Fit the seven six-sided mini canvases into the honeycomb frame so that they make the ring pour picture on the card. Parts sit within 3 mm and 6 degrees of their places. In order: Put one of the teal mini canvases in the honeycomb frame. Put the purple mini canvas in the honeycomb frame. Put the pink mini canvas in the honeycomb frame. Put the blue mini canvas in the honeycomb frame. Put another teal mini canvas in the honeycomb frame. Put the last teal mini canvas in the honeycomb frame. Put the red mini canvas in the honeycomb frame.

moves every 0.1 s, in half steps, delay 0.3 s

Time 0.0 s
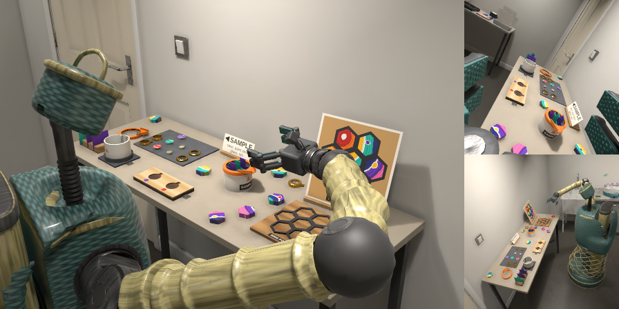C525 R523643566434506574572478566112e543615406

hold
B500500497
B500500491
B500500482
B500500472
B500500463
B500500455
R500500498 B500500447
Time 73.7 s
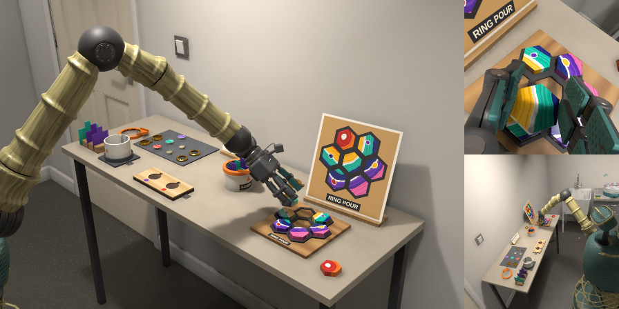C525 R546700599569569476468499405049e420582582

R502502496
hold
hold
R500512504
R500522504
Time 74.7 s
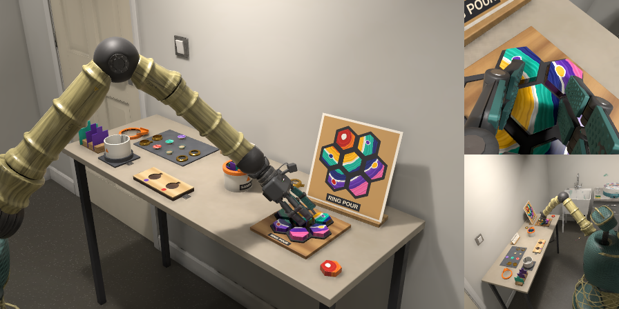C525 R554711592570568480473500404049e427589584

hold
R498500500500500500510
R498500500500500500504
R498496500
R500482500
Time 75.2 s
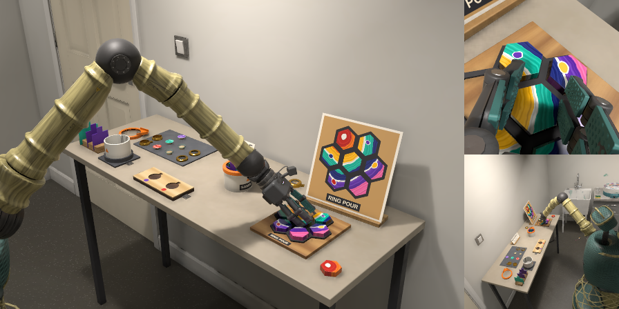C525 R553713592570568480473500404049e428590586

R498466498
R492446490
R484430480500500500515
R480418466
R476412454e454448432
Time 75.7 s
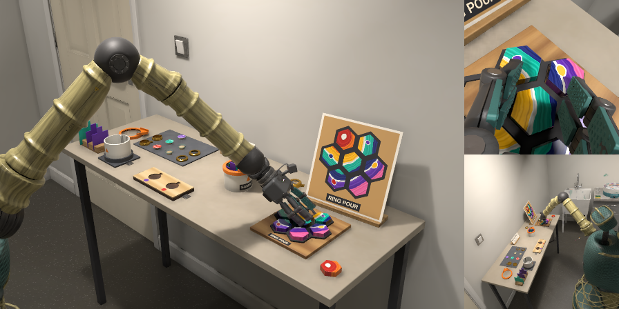C525 R554711592570568480473500404053e427588583

R476414444e452452430
R480418438500500498500e456456424
R486428426e458464442
R494442416e460472466
R506468410e478486494
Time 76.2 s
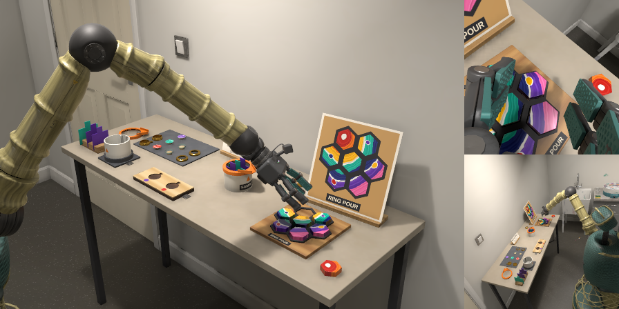C525 R548688581571568480473500404068e416575567

R520494406498502498500e502500496
R534528412e530518500
R542554424500502498500e548534516
R546570440e560546548
R544574454e564556580
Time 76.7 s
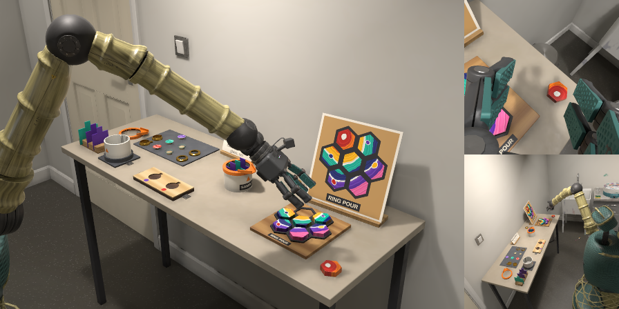C525 R548676559572567480473500404068e409570557

R536568468e556562602
R528558478e549568620
R524550484498500498500e544572618
R522548488e540574600
R520548490e536570576
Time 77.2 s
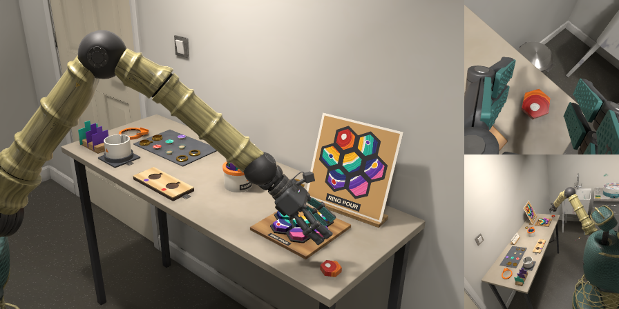C525 R560694543572567480472500404068e424582569

R512534492e526550552
R504512498e510524528
R498498500e502508508
Re500502502
Re500500500
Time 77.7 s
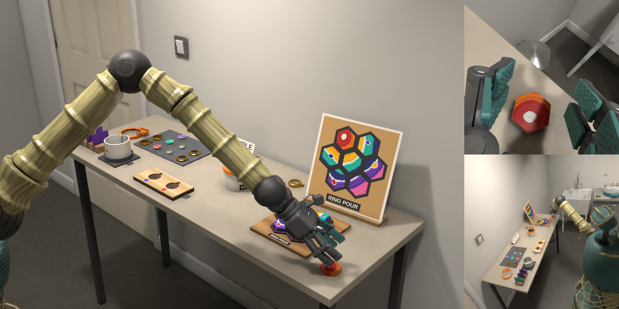C525 R566707539572566479472500404068e434599590

Re500500500
Re500500500
R498500502e500500502
R498500502e500502502
hold
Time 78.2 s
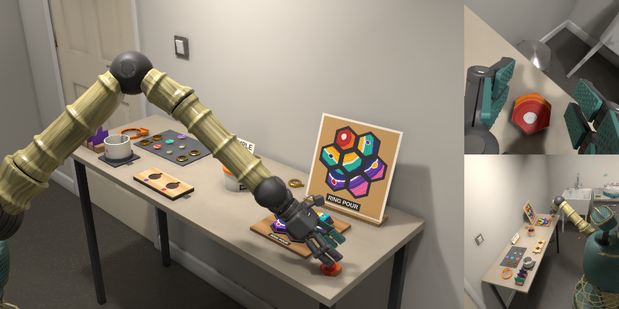C525 R566708539572566479472500404068e434600592

hold
hold
R498520498500496500500
R500540498500492500500
R502540500
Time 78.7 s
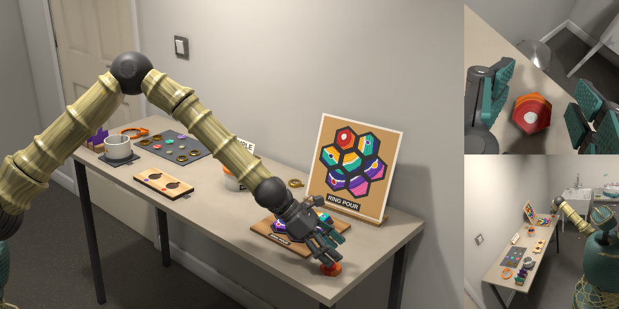C525 R566708539572566479472500404068e434600592

R502524500
hold
R496498502
R498498502
hold
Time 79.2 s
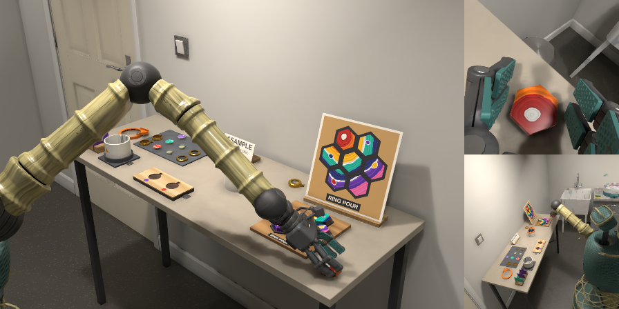C525 R566716539573566482476500403068e438609600

R498498500500500500476
R498498500
hold
hold
R500496500
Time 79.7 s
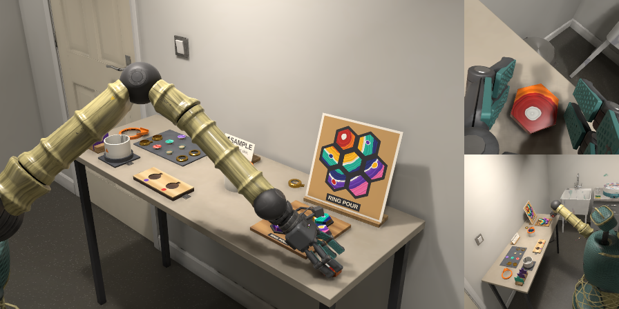C525 R566716539573566482476500403067e438610600

R500484502
R498468504500500500492
R492456516500508500500
R488452532500518500500
R486458552500526498500e470420408
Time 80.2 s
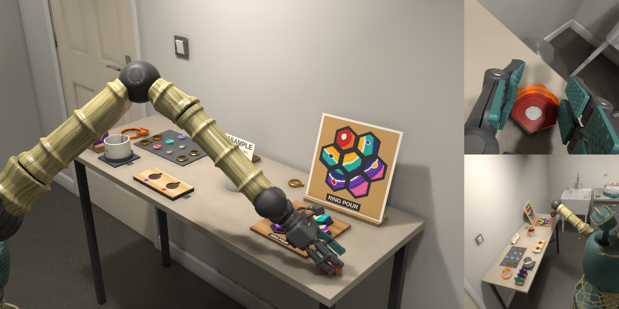C525 R566714539573566482476500403049e438608599

R486466566500532498500e478442420
R486476572500536500500e488472460
R484484576500536502500e494494498
R486488576500536500500e500508526
R486490574500536500500e504518538
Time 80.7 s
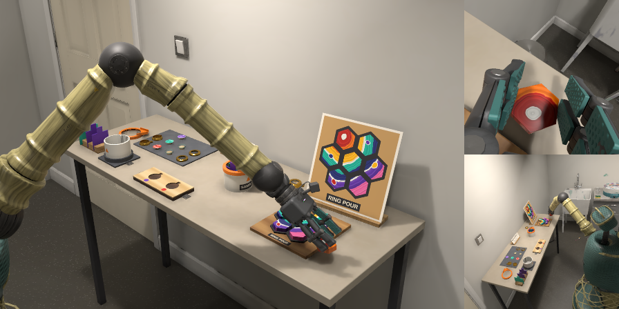C525 R563703551568565467455500410049e431592583

R488492576500536500500
R488496576500536500500
R490498578500534500500
R490498578500534500500
R492500580498536500500
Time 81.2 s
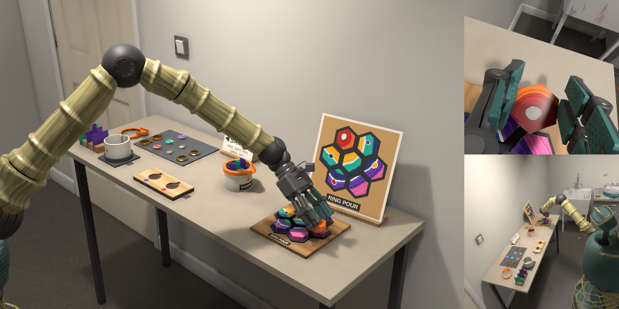C525 R560701572552566446428500431049e430594589

R492504582498536500500
R494510582500536500500
R494514580500534500500
R496520566500528500500
R498524546500518498500e528554512
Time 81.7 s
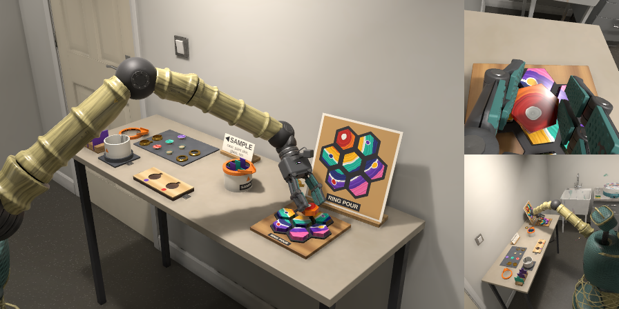C525 R557702594532566432409500458049e435607602

R500516522500510498500e520530494
hold
hold
hold
hold
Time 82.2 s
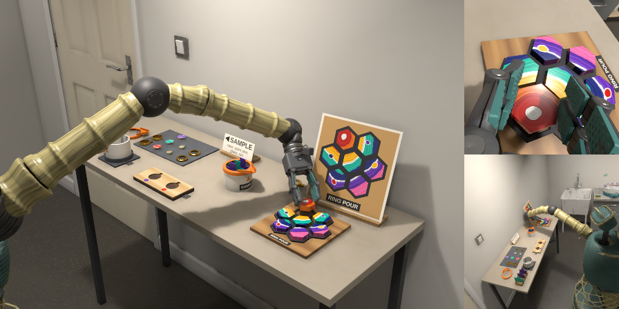C525 R557706606518566427403500476049e442623609

hold
hold
R498496498
hold
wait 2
R496512502
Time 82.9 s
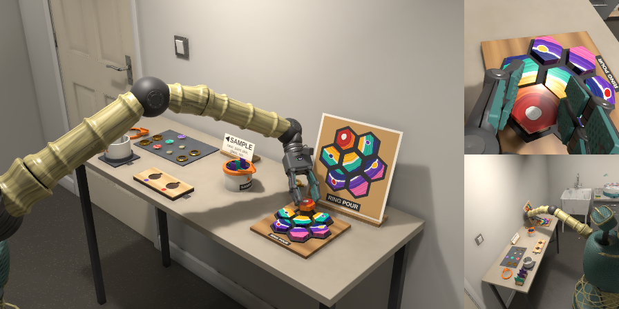C525 R557706606518566427403500476049e442622608

R494526502500498500500
R496526502
R498518502
R500512502
R500508500
